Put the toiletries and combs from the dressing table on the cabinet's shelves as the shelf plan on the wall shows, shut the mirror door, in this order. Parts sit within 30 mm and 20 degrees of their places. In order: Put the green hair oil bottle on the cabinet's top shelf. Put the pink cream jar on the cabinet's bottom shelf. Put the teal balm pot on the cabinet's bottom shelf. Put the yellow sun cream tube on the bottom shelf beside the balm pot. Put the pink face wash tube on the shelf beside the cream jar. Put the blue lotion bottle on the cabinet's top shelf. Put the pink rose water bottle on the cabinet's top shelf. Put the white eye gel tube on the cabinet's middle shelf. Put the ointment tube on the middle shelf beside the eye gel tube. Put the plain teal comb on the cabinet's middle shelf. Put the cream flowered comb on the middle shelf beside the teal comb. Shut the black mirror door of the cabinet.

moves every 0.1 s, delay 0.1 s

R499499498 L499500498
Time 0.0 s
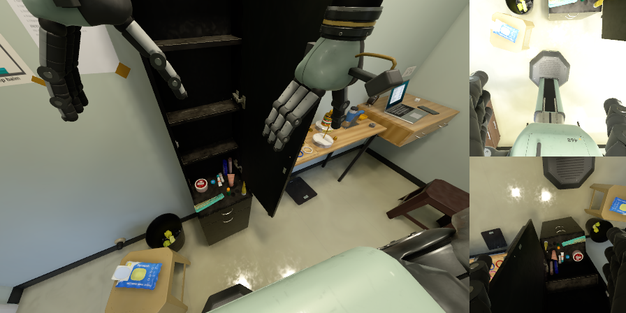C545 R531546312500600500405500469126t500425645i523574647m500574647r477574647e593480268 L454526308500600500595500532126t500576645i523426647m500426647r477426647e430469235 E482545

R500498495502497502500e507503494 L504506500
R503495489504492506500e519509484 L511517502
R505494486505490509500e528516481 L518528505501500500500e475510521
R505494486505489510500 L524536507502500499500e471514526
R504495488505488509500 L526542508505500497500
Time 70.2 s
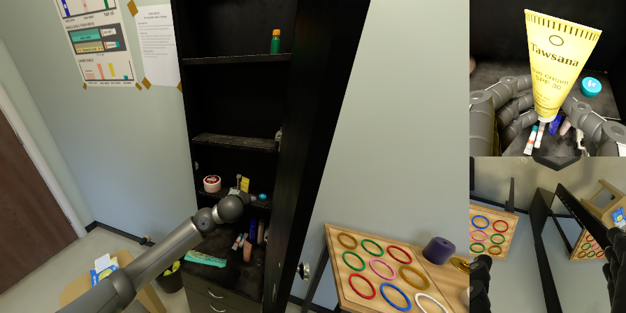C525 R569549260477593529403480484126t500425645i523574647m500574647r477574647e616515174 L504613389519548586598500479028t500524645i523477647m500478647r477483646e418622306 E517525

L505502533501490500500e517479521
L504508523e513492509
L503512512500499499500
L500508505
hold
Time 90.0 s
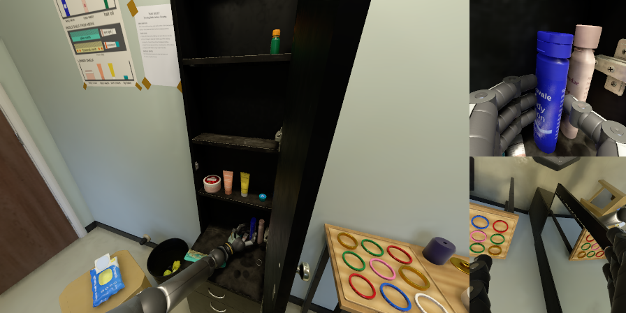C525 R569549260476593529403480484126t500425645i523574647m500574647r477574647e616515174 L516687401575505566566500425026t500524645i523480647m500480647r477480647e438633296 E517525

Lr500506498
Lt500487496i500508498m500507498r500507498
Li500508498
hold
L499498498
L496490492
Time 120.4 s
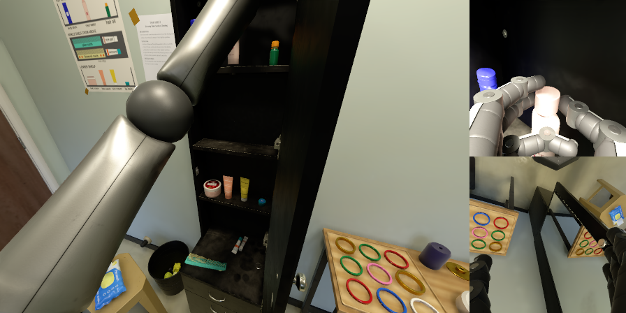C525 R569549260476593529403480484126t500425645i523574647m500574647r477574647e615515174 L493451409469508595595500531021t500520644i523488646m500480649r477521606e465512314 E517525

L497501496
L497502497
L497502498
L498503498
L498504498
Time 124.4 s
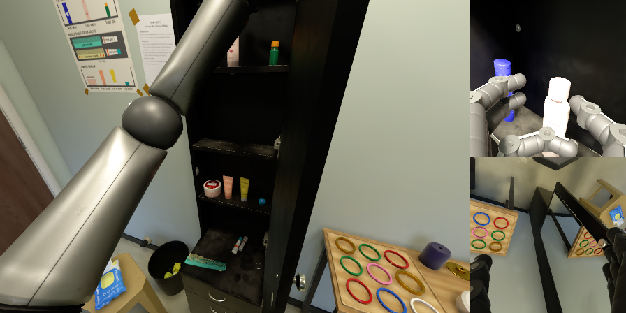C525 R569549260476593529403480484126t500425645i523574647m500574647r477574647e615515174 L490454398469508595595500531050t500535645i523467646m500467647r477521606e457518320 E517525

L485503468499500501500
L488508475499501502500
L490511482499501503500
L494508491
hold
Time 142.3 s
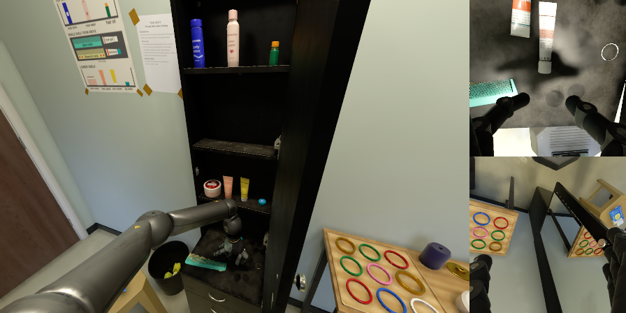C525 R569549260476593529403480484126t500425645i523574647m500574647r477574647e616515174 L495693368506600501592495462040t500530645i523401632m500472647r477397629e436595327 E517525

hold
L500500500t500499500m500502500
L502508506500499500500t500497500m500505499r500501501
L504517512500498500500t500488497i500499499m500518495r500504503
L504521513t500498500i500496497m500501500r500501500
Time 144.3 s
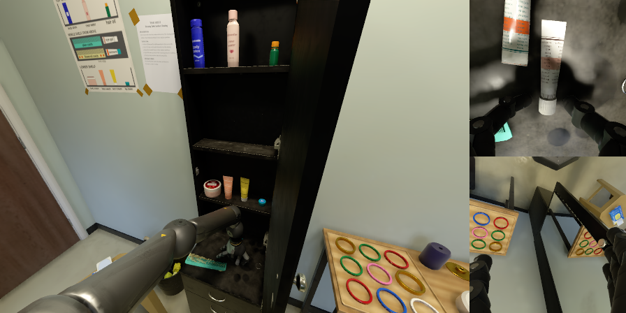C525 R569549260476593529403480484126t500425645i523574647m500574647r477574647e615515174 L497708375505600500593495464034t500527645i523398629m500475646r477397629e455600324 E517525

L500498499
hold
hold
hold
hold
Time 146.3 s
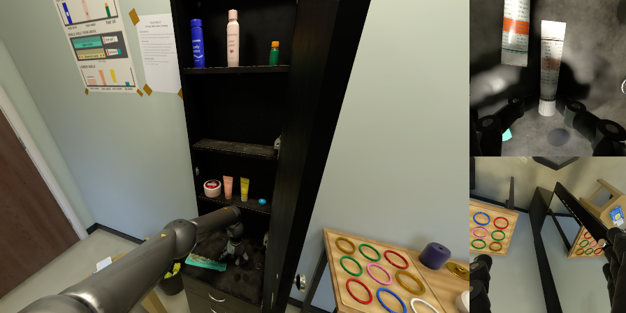C525 R569549260476593529403480484126t500425645i523574647m500574647r477574647e615515174 L497708375505600500593495463014t500517644i523412640m500485646r477412640e455600323 E517525

L499476498i500505503r500505502
L498465496i500502501r500504502
L498458491i500502501r500503501
L499454483r500504502
L498457472e468476508
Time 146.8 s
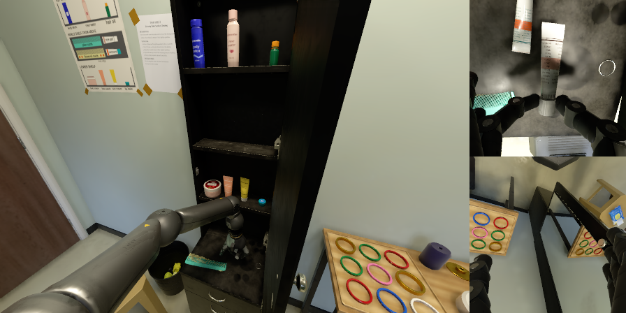C525 R569549260476593529403480484126t500425645i523574647m500574647r477574647e616515174 L497691372505600501593495464014t500517644i523417643m500485646r477420644e443594327 E517525

L498463462e470474507
L498466458499499500500e476472506
L499462463498496500500e483465506
L498455473498493499500e487459506
L498450482497490499500e489454504
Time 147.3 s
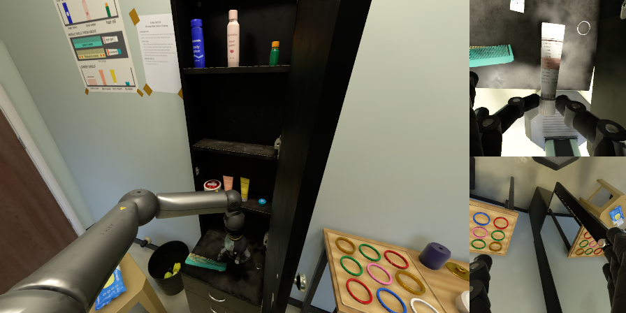C525 R569549260476593529403480484126t500425645i523574647m500574647r477574647e616515174 L497670354506600501594495467014t500517644i523417643m500485646r477422645e428579331 E517525

L498448488497488499500e493450502
L499446493497487498500e496447499
L500445497496486498500e495446496
L499445499496484498500e497450493
L499444500497483498500e495455491
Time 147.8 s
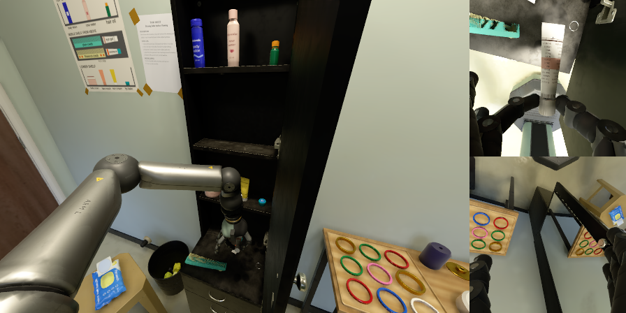C525 R569549260476593529403480484126t500425645i523574647m500574647r477574647e615515174 L497641350510600498599490491014t500517644i523417643m500485646r477422645e423552331 E517525

L498446499497483499500e494459489
L498446499497483498500e496461487
L499447499498483498500e495465486
L499446500499482498500e495465484
L498446499499482498500e495468483
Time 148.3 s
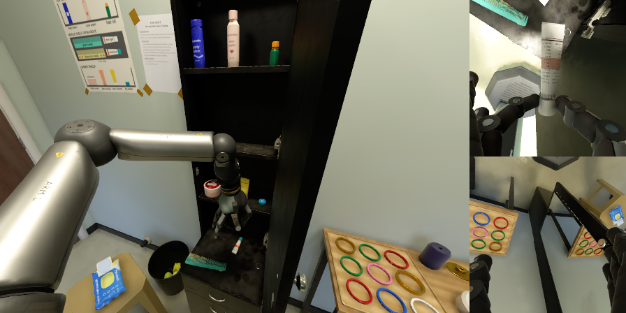C525 R569549260476593529403480484126t500425645i523574647m500574647r477574647e616515174 L497613350514599498596486524014t500517644i523417643m500485646r477422645e419530325 E517525

L498446499499482498500e496467481
L499446499500482497500e496470481
L500445499501483497500e496468478
L499447499502484497500e497471477
L499446500503484496500e498470474
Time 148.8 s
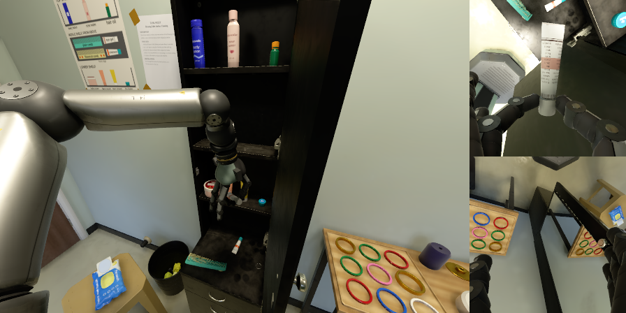C525 R569549260476593529403480484126t500425645i523574647m500574647r477574647e616515174 L496584350519598504582481554014t500517644i523417643m500485646r477422645e416512314 E517525

L500447502503485496500e500474476
L504448507504486495500
L509451514504487495500
L514457522504487495500
L519468531505488495500
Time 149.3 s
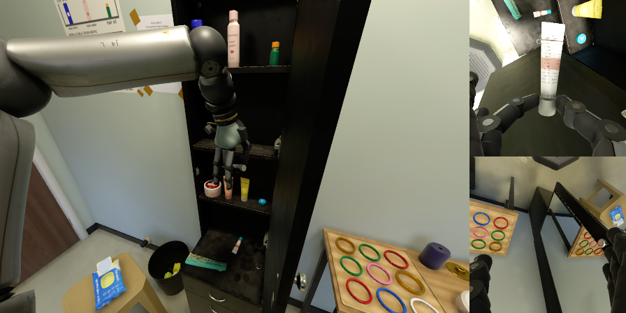C525 R569549260477593529403480484126t500425645i523574647m500574647r477574647e616515174 L499556355525595516562471573014t500517644i523417643m500485646r477422645e418499304 E517525

L523478538505489494500
L525488542504490494500
L526496544504491494500
L527502544504492494500
L526505543504494495500
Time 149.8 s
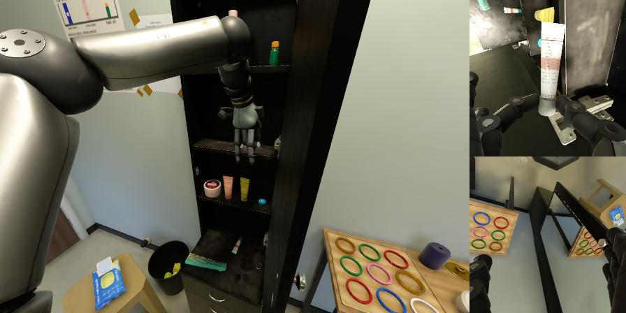C525 R569549260477593529403480484126t500425645i523574647m500574647r477574647e615515174 L513548377531591528544460581014t500517644i523417643m500485646r477422645e434499307 E517525

L524507541504495496500
L522508537503497497500
L519509531
L514510524501499499500
L508512515
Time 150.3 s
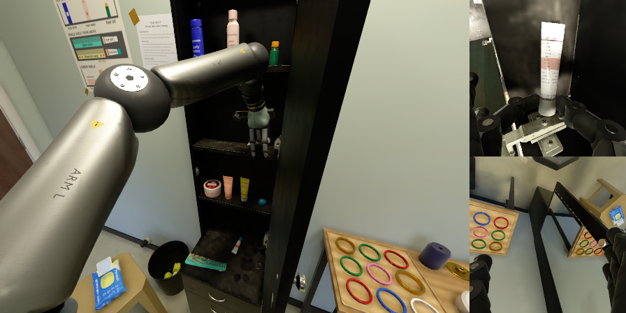C525 R569549260477593529403480484126t500425645i523574647m500574647r477574647e615515174 L525552397533588533536455582014t500517644i523417643m500485646r477422645e456507312 E517525

L502511507
L499506501
L498501499
hold
hold
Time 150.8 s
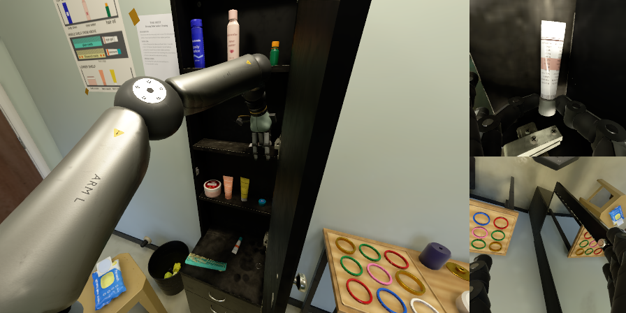C525 R569549260477593529403480484126t500425645i523574647m500574647r477574647e616515174 L527556400533588534536455582014t500517644i523417643m500485646r477422645e460511314 E517525

hold
hold
hold
L497500497
L497500495
L497501496
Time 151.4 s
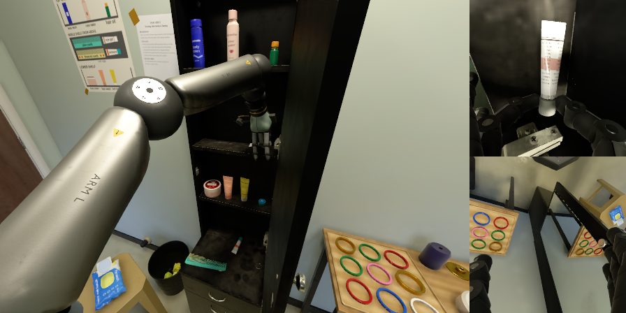C525 R569549260476593529403480484126t500425645i523574647m500574647r477574647e615515174 L527556400533588534536455582014t500517644i523417643m500485646r477422645e460511314 E517525

L498502498
L499504499
L499505499
L498506499
L498505499
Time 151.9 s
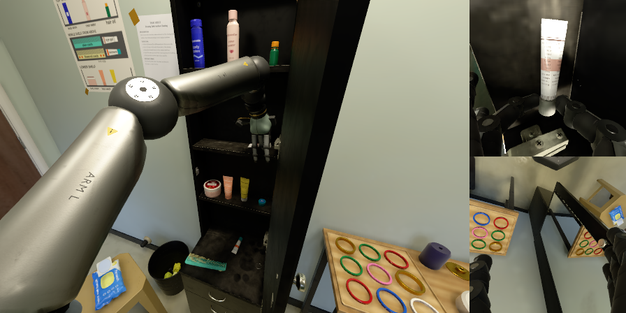C525 R569549260476593529403480484126t500425645i523574647m500574647r477574647e615515174 L527558400533588534536455582014t500517644i523417643m500485646r477422645e458511315 E517525

L498505498
L498499499
Li500502500m500508498
hold
hold
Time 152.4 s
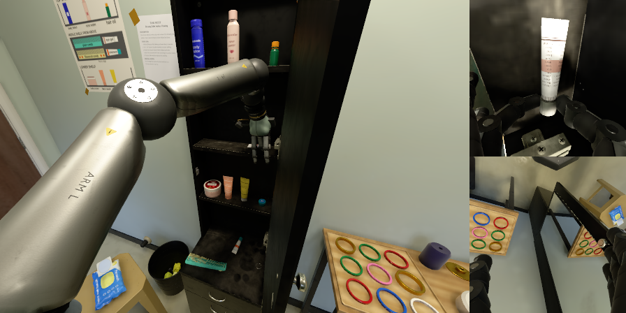C525 R569549260476593529403480484126t500425645i523574647m500574647r477574647e615515174 L526559400533588534536455582014t500518644i523418644m500485645r477422645e457511316 E517525

Lt500491497i500503501m500510497
hold
Lt500492497m500509497
L499500498t500497499i500499500m500504499
Lt500501500i500498499m500501500
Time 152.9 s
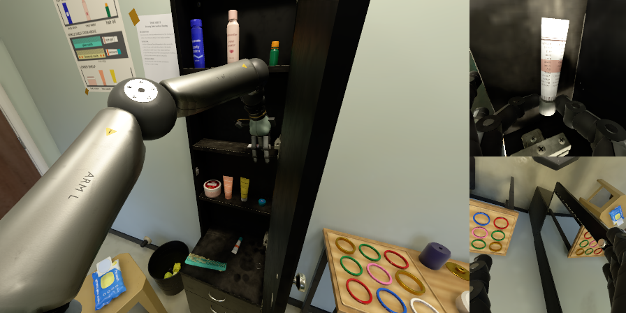C525 R569549260476593529403480484126t500425645i523574647m500574647r477574647e615515174 L526559400533588534536455582014t500517644i523422644m500485646r477422645e457511315 E517525

Lm500499500
Lt500501500
Lm500498500
Lt500502499m500497500
Lt500504499m500493500
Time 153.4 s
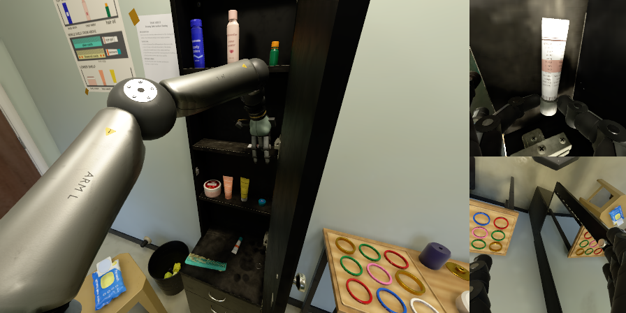C525 R569549260476593529403480484126t500425645i523574647m500574647r477574647e615515174 L527559400533588534536455582017t500520645i523420644m500485646r477422645e457511315 E517525

Lt500505500m500492501
Lt500503500m500492501
Lt500501500m500492501
Lm500492502
L498500499
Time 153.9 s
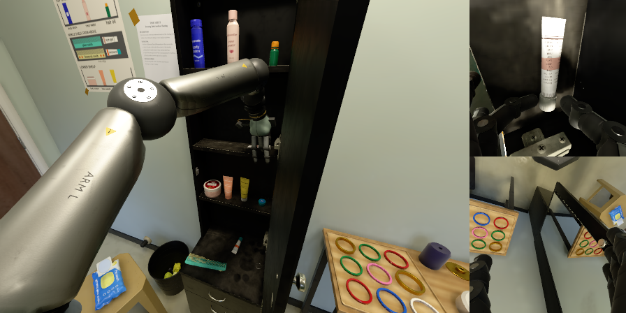C525 R569549260476593529403480484126t500425645i523574647m500574647r477574647e615515174 L527559400533588534536455582024t500523644i523420644m500481645r477422645e457511316 E517525

Lm500492502
Lm500492502
L494494493
L489487485m500492503
L482485474500499499500i500499499m500495502r500498499
L476489463499497498500i500490494m500502500r500487493
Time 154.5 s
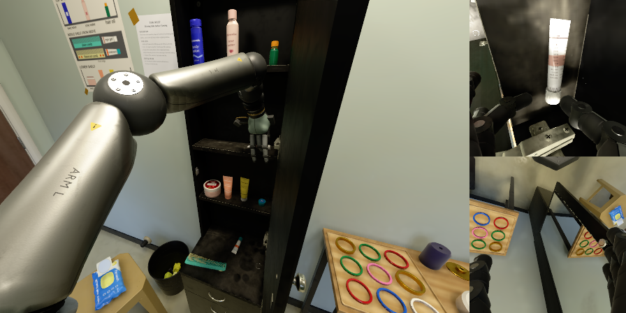C525 R569549260476593529403480484126t500425645i523574647m500574647r477574647e615515174 L524556395533588534536455582032t500523644i523420644m500474647r477422645e453509314 E517525

L474501458497494498500t500501500i500487493m500504499r500483490
L475516461496492497500i500483490r500483489
L479532471496490497500t500501501i500489493r500487491
L482543481495489496500i500491493r500491493e467518508
L484549489494488496500r500494495
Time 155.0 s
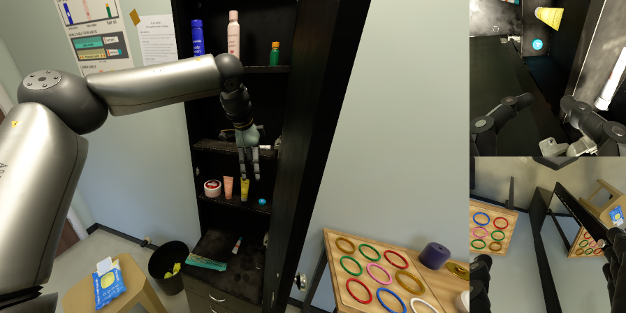C525 R569549260476593529403480484126t500425645i523574647m500574647r477574647e616515174 L513564377533588535521457588030t500524645i523402633m500477646r477402633e427509315 E517525

L485550494495488495500i500496497
L487550497495487495500r500496496
L487550500495486494500i500499499r500496496
L488550501495485494500r500497497e487526509
L488551501495485494500e489525508
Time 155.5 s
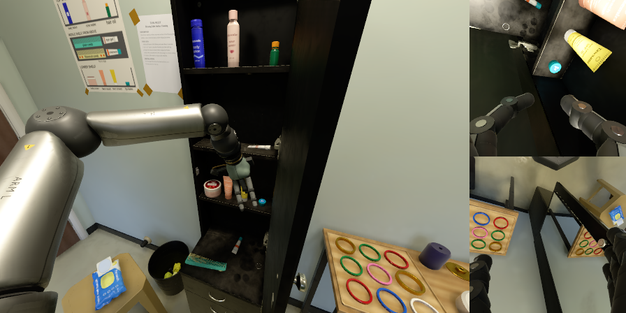C525 R569549260476593529403480484126t500425645i523574647m500574647r477574647e616515174 L505592375533588535494465594030t500524645i523398630m500477646r477400632e415523320 E517525

L489549500495485494500
L488550500495484493500r500497498
L488549501495484493500
L488549501495484493500r500496496
L489548502496484493500r500498498e495527505
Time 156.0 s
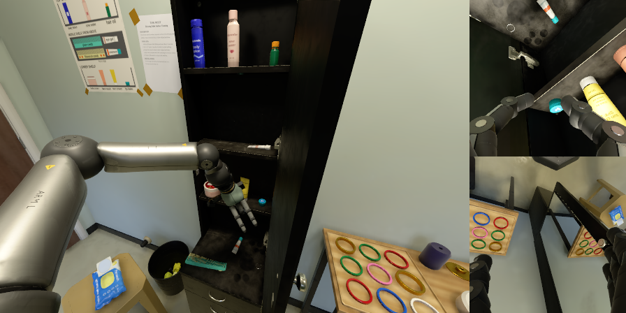C525 R569549260476593529403480484126t500425645i523574647m500574647r477574647e616515174 L499619376533587536462477590030t500524645i523398629m500477646r477399631e409538324 E517525

L489548502497484493500e496526504
L491549503497484493500
L491550504497484492500
L492550506497484492500
L493550508497484492500e502531504
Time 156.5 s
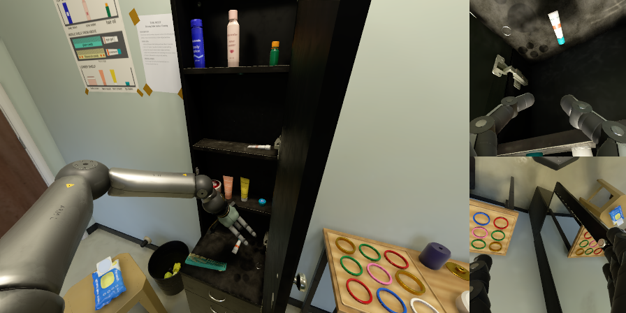C525 R569549260476593529403480484126t500425645i523574647m500574647r477574647e616515174 L494647378533585540435490575030t500524645i523398629m500477646r477398629e406554327 E517525

L496550511498485492500e507530503
L498550513498487493500
L499549515498488493500
L501548517499488493500
L502546518499490494500
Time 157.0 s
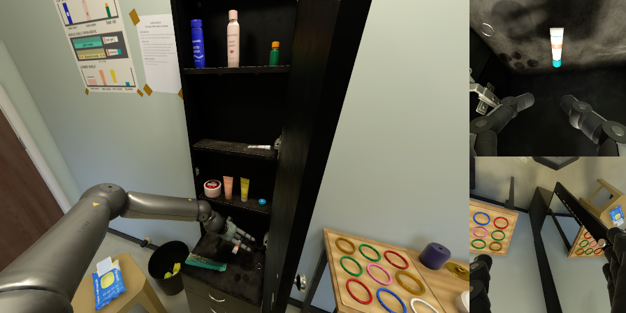C525 R569549260476593529403480484126t500425645i523574647m500574647r477574647e616515174 L492675386533583545417503555030t500524645i523398629m500477646r477398629e410571328 E517525

L503542518499492495500e524529502
L504536517500494496500
L504531515500496498500
L502519509500498499500
L501507503
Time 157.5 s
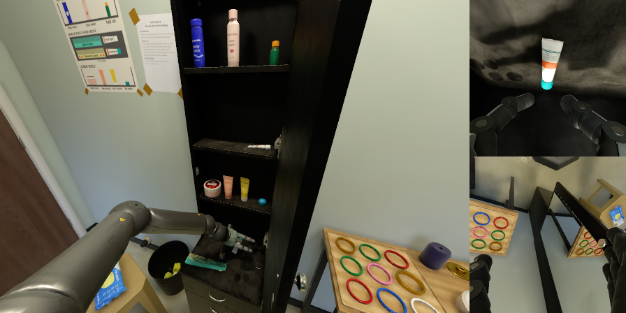C525 R569549260476593529403480484126t500425645i523574647m500574647r477574647e615515174 L494695395532582548411509544030t500524645i523398629m500477646r477398629e421586328 E517525

hold
hold
L505505509500501500500t500501500
L510511519500502500500t500502500m500498500
L512515520
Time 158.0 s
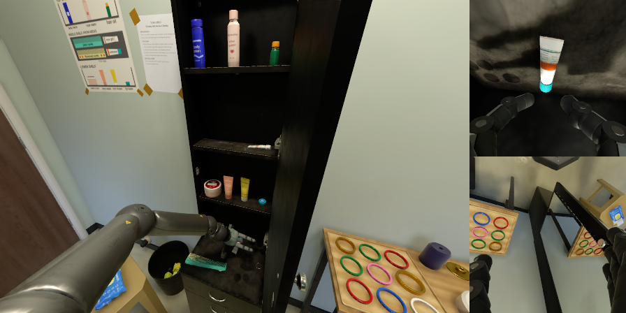C525 R569549260477593529403480484126t500425645i523574647m500574647r477574647e616515174 L496698398533582547411509545030t500525645i523398629m500477646r477398629e425589328 E517525

L511515517
L509513512
L507509509
L503505505
hold
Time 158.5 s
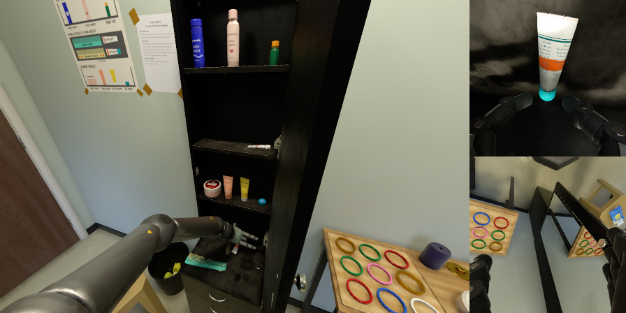C525 R569549260476593529403480484126t500425645i523574647m500574647r477574647e615515174 L501705406533582547412509546033t500526645i523398629m500475646r477398629e439597326 E517525

hold
hold
L499500499
L499502499
L500504499
L500504499
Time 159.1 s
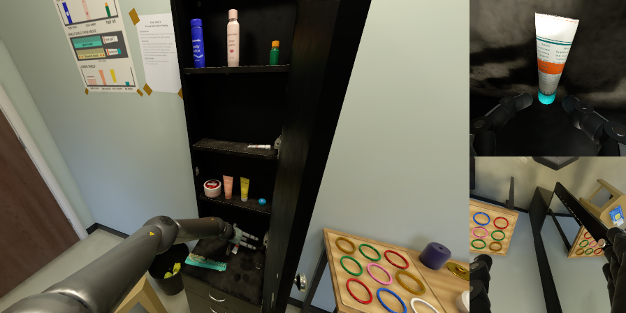C525 R569549260476593529403480484126t500425645i523574647m500574647r477574647e615515174 L501706406533582547412509546033t500526645i523398629m500475646r477398629e440598326 E517525

L500504499
L499505500
L499505499
L499498498
L500498498t500502500
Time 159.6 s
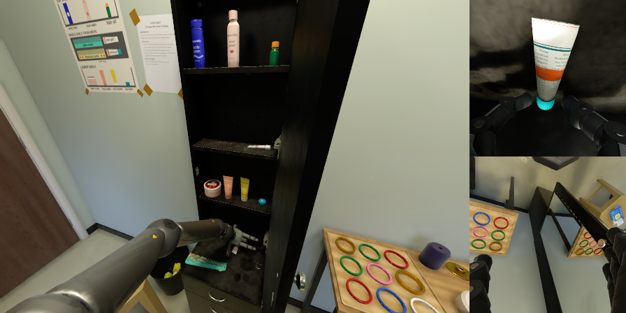C525 R569549260476593529403480484126t500425645i523574647m500574647r477574647e615515174 L501708407533581548412509546032t500525645i523398629m500475646r477398629e442600325 E517525

hold
Lt500501500
hold
hold
L499499500t500497500m500503500
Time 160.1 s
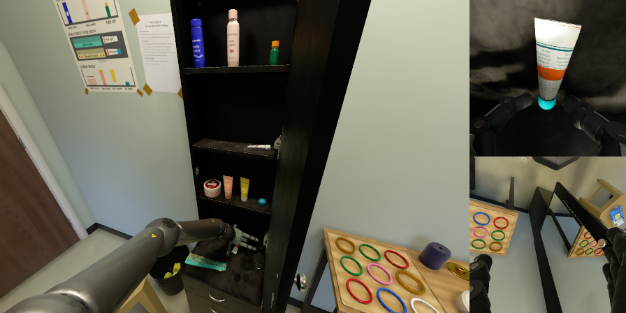C525 R569549260476593529403480484126t500425645i523574647m500574647r477574647e615515174 L501707406533582547412509546034t500527645i523398629m500475646r477398629e442600325 E517525

L500499502t500493500m500507500
Lt500490500m500510500
Lt500494500m500505500
Lt500496499i500502501m500506498r500502501
Lt500499500i500499500m500501500r500499500
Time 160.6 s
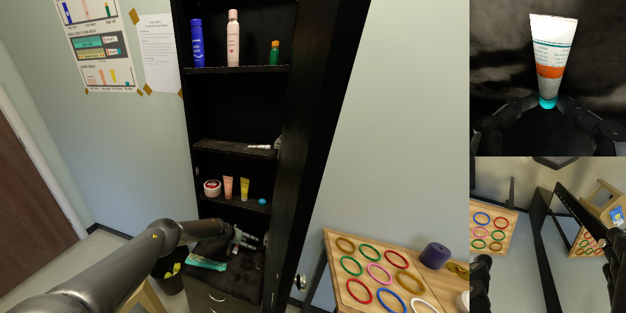C525 R569549260476593529403480484126t500425645i523574647m500574647r477574647e615515174 L501707407533582547412509546019t500519645i523398629m500483647r477398629e443600325 E517525

hold
Lt500497499i500499500m500503499r500499500
Lt500494498i500504504m500509497r500504503
Lt500492497i500506505m500513495r500506505
Li500506505r500506505
